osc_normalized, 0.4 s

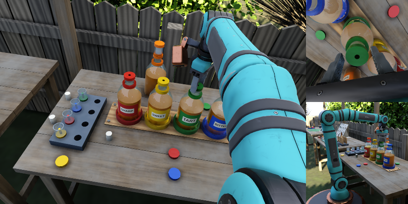R 511 -143 234, 0 0 -100, -67 74 0, 56. Camera -23 169 691, 70 -19 -69, -18 -98 9

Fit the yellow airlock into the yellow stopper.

[-0.001, 0.049, 0.098, 0.000, 0.000, 0.000, -0.02]
